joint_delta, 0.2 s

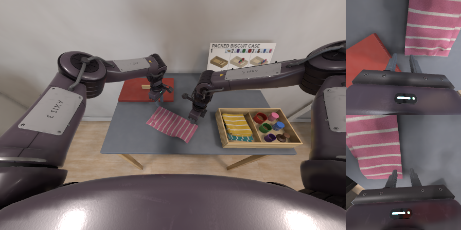R joints 102 27 -125 98 -57 6 102, 481 -124 45, 2 3 -100, 85 -53 0, 34. L joints 94 4 -126 51 -63 26 20, 610 85 44, -2 -3 -100, -85 53 0, 34. Torso joints 723. Base. Head 0 56. Camera 128 -1 622, 55 0 -83, 0 -100 0

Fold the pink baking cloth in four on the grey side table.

L504520513534498480518500 B500500500
